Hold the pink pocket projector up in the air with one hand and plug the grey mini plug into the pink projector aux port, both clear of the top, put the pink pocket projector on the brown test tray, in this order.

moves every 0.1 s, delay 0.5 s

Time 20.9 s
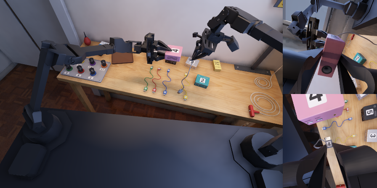C556 R560609373464593506529506595014 L538609381596495472504600495029

R490484505
hold
hold
hold
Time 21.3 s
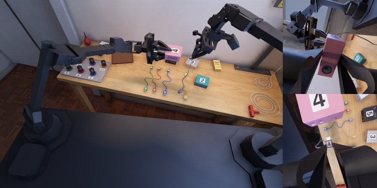C556 R558607373463593502528509596014 L538609381596495471504600495029

hold
hold
hold
hold
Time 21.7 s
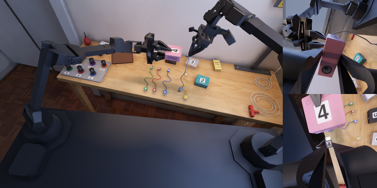C556 R555605374461592495526516595014 L538609381596495472504600495029

hold
hold
hold
hold
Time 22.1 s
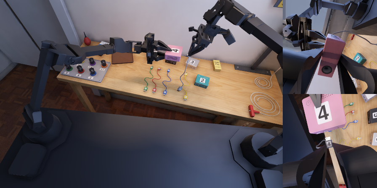C556 R555605374461592495526516595014 L538609381596495472504600495029

hold
hold
R495493502 L500482500
R490493503 L499479500502500496500
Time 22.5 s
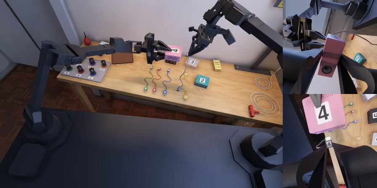C556 R555605374461592495526516595014 L538609381596495472504600495029

R487493503502500501500 L499478500
R485493502 L499478499
R487493500502499502500 L500476497502501495500
R489493500 L502474495
R491493500 L503473493
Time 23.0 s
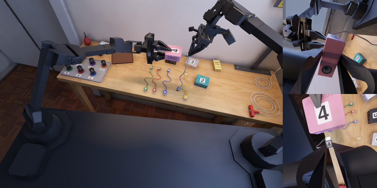C556 R554605375461592495526516595014 L538609381596495472504600495029

R491493499 L503471492502502494500
L504470491
R491494498 L504469489
R488493497501498504500 L506471486
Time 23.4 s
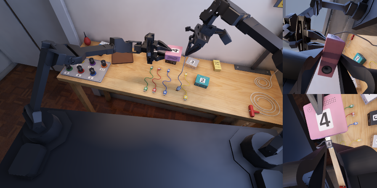C556 R551605375461592495526516595014 L538609381596495471504600495029

R484491496501498505500 L508473482503503494500
L509473481
R484491495
R484491494502497504500 L509474479502504495500
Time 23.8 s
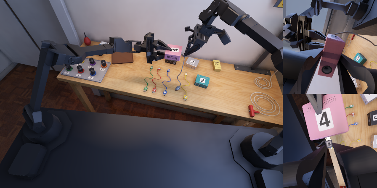C556 R551605375461592495527516595014 L538608381596494472504600494029

hold
hold
hold
hold
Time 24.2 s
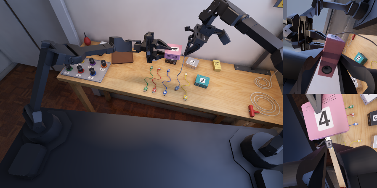C556 R551605376460592495527517595014 L537608382596494472505600495029

hold
hold
hold
hold
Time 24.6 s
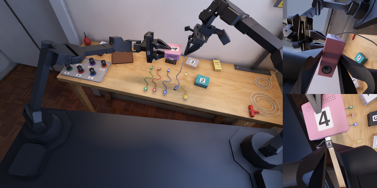C556 R550605376460591495528517595014 L537608382596494472505600495029

hold
hold
hold
R488486491 L507482485502503497500
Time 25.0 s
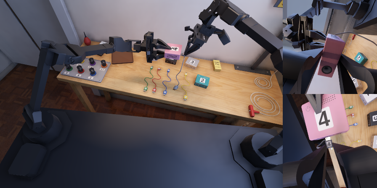C556 R550605376460591496528517595014 L537608382596494472505600495029

R490481490503497504500 L504489490502501498500
R491480489 L504490491
R490480490
R487479489503496505500 L507489487502502499500
R484479489503496506500 L509488483502503498500
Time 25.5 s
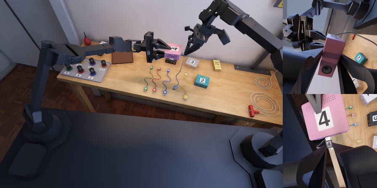C556 R550605376460591495528517595014 L537608382596494472505600494029

R483479489 L509488482
hold
hold
R480481489503496507500 L512482475502505497500
R476483488503496508500 L516477468502506495500
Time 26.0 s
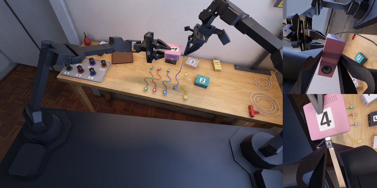C556 R550605376460591495527517595014 L537608382596494472505600495029

R470483487503495510500 L520475461502507495500
R464483484503494511500 L523473454503509494500
R460483481502494511500 L527473448
R457483477501493511500 L529474442503511494500
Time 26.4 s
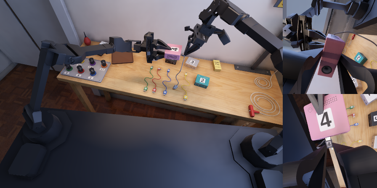C556 R550605376459591495527518595014 L537608382596494472504600495029

R457484475 L531474439
R458485475 L531475438502512495500
R461486476501492507500
hold
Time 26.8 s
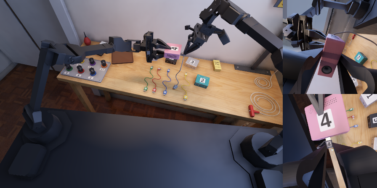C556 R549604377456590496527517595014 L537608383596494473505600495029

hold
R461488475
hold
hold
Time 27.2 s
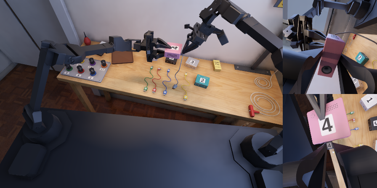C556 R548603377453588497527518595014 L537607383596493473505600495029

R469489477501493504500 L525481447502510496500
R481491481501494501500 L518484458502508497500
R492493484502495498500 L512486470502506497500
R502495488502496495500 L505488481502503498500
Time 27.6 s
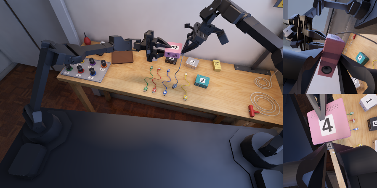C556 R548603377453588497527518595014 L537606383596493472505600495029

R510496493503497494500 L500489492502501498500
R517495497503498494500 L495488501502500498500
R518492501503500495500 L493486507502499498500
R518490503 L492485509
L491484511502498497500
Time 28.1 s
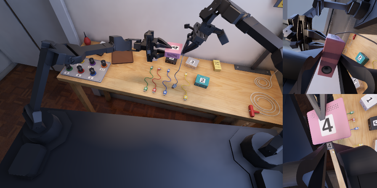C556 R548603376455589496527518595014 L538607382596494472505600495029

hold
hold
hold
hold
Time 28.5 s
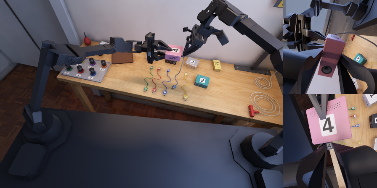C556 R549605374461592494524516596014 L538608380595495470504600495029

hold
hold
hold
hold
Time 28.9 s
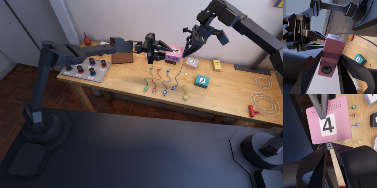C556 R549606374461592494524516596014 L539608380595495470504600495029

hold
hold
R512487506503503501521 L493483508
R508487505503502502500 L495482504502499496500
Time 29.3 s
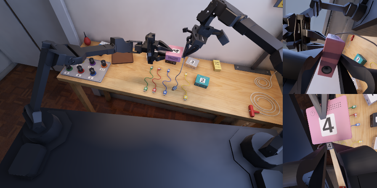C556 R549606374462592494524516596014 L539608380595495470504600495029

R507486505 L496482503
hold
hold
hold
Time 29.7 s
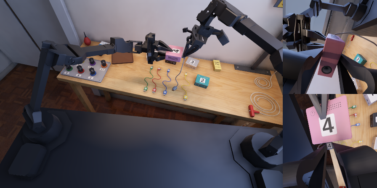C556 R549606374462592494524516596019 L538609380595495470504600495029

hold
hold
R507476491503499503500
R516466483504498504500 L497480499
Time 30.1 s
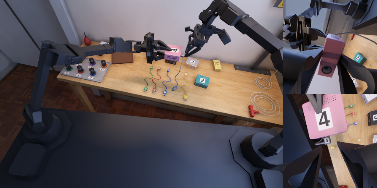C556 R551606375462592495526516595035 L538609381596495471504600496029

R532463477 L486477503502499497500
R545467476504498503500 L472473509503498498500
R551475478 L455469519504496499500
R551481479 L443462527505495498500
R545485481 L436464532504494499500
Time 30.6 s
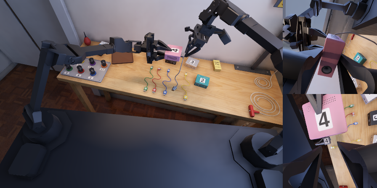C556 R551605375461592494525516595035 L538609381596495471504600496029

R540486482 L435467531503494500500
R533488485 L436469528503494500500
R527489487 L438470526504494501500
R518490490 L439472525504494501500
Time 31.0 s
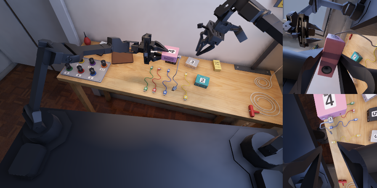C556 R564598368460592495523515596035 L530609384596498473501600495029

L438473526504494501500
L438473527504494501500
R501492495502500501500 L438475528504495502500
L439483531503495503500
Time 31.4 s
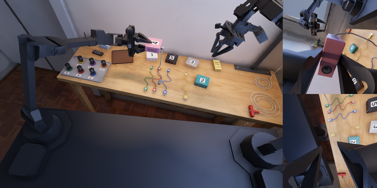C556 R577596364460591495523515596035 L510607395598501480498600495029

L444493534503494505500
L456506538504494509500
L470522540504494514500
L486538538503495518500
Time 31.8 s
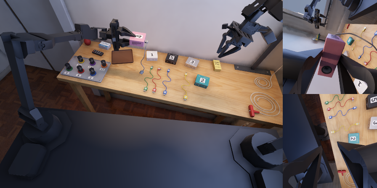C556 R580596363460591495523515596035 L491605405599506487493600495029

L497546536503495520500
L502548535503495520500
L503547535503495519500
L503544533503496518500
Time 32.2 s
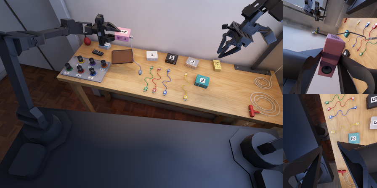C556 R580596363460591495523515596035 L474608416599514493485599494029

L503539531504496517500
L502533529504497515500
L503527527504497513500
L503520523504498510500
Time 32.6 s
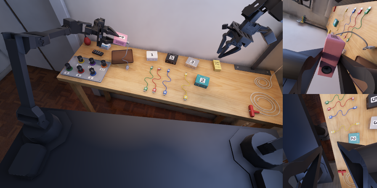C556 R580596363460591495523515596035 L471625427593537498463593492029

L503514520504498508500
L503505514
L503497510503499502500
hold
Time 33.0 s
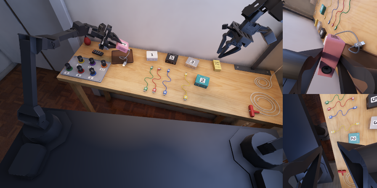C556 R580596363460591495523515596035 L472642436584554502446584490029

hold
hold
hold
L501494510504500499500
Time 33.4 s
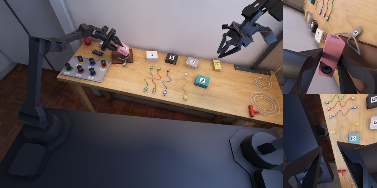C556 R580596363460591495523515596035 L472650441578562504439578490029

L499501516505499500500
L497507520505498500500
L496509523505497500500
L495507523
L496505521505498500500
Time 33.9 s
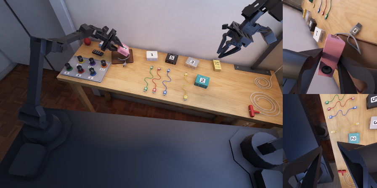C556 R580596363460591495523515596035 L472650441578563504438578489029

L497501518
L498497515504498499500
L499493512
hold
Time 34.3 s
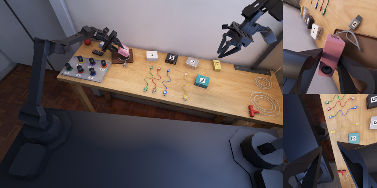C556 R580596363460591495523515596035 L471656445577564506437577490029

hold
hold
L499490507503499499510
L499490506503499500523
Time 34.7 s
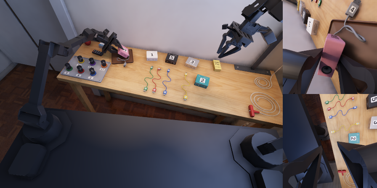C556 R580596363460591495523515596035 L470660449576564508437577490029

L500492505502500502500
L502493503501500505514
L503496502501501508500
L505498501501502510500
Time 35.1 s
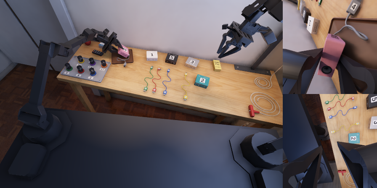C556 R580596363460591495523515596035 L470660449577564508437577490034

L505499501501502511500
L504496502502501509500
L499487504504501506500
L495478505505500502500
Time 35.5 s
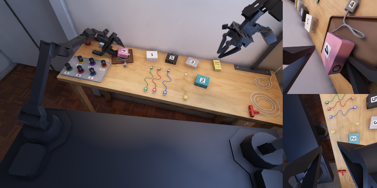C556 R580596363460591495523515596035 L469662450573568508433573489066

L491475506
L489474505
L487472506
L486471506
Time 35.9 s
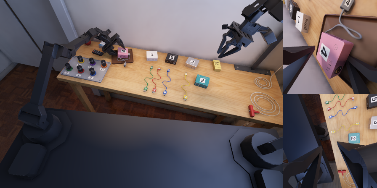C556 R580596363460591495523515596035 L469665449565576506425565489066

L485467506
L485461504505500498500
L485450504
L484439503
